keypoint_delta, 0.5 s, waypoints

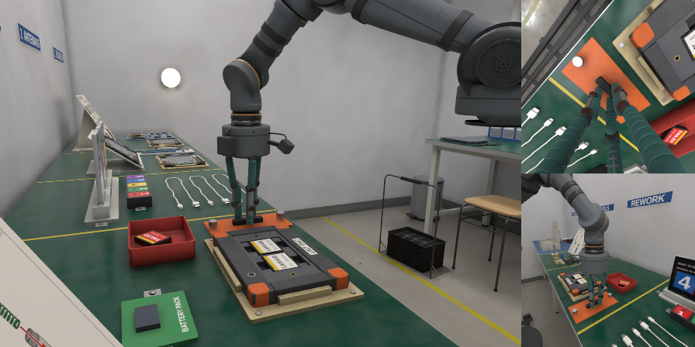R -30 267 759, 0 100 0, 36 0 -93, 22. Base. Camera 286, 0 22 98, 100 0 0

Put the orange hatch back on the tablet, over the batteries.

R503449487501500489499500513 B500500500
